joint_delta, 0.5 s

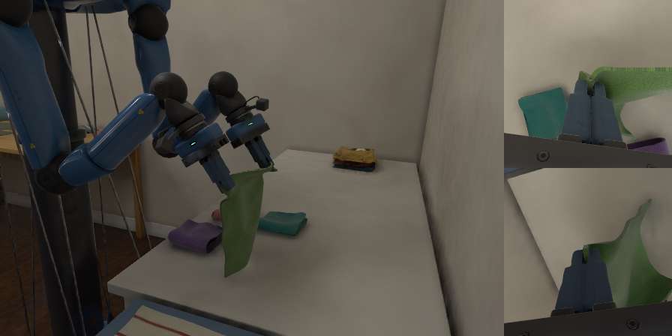R joints -20 7 126 -4 -100 -75, 516 -76 1045, 54 11 -84, -84 -2 -54, 3. L joints -19 8 125 -13 -101 165, 526 112 1045, 54 4 -84, -38 -88 -29, 5. Torso joints 736. Base. Camera 866 -692 1287, -41 87 -28, 90 43 2

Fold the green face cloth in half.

R506489437502573497497 L504479446501572501495 B500500500
